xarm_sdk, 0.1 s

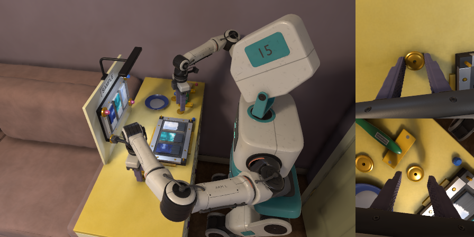R 425 -260 49, 1 0 -100, -53 85 0, 53. L 509 178 20, 0 0 -100, 4 -100 0, 39. Base. Camera 241 694 884, 15 -71 -69, -98 -20 0
right.set_servo_cartesian([425.2, -259.8, 49.0, -179.9, 0.4, -148.3])
right.set_gripper_position(352)
left.set_servo_cartesian([508.6, 177.6, 19.8, 179.9, 0.0, 2.1])
left.set_gripper_position(256)
base.move(0.0, 0.0, 0.0)

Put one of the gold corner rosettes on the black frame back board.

right.set_servo_cartesian([424.9, -259.9, 49.2, -179.9, 0.4, -148.3])
left.set_servo_cartesian([507.6, 164.7, 47.8, 180.0, 0.0, 2.0])
left.set_gripper_position(190)
